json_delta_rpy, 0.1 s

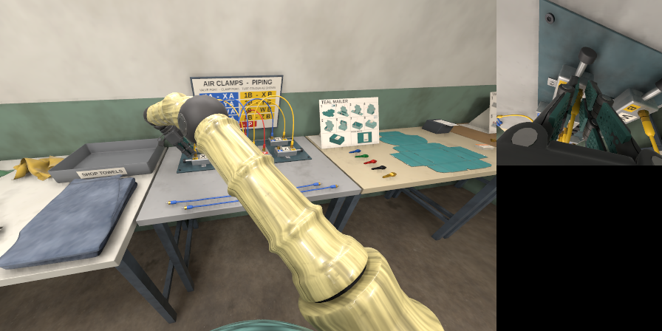R 954 22 73, -2 -48 -87, 100 -6 1, 12. Base. Head -18 34. Camera 134 -28 509, 78 -26 -57, -32 -95 0

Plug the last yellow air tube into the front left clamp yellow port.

{"arm": {"position": {"x": -0.4, "y": 1.0, "z": 0.4}, "grip": 0.24}}
